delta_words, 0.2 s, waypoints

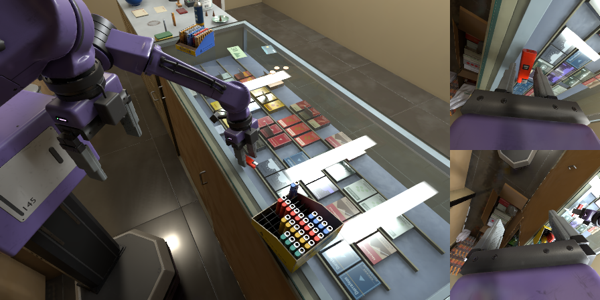R -203 309 294, 0 100 0, 33 0 94, 94. L 38 594 511, 16 98 -15, 70 0 72, 38. Camera 610, -4 74 68, 100 5 0

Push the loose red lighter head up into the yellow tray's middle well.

R near 1 L right 2 down 1 near 2 tipaway 7 tipleft 8
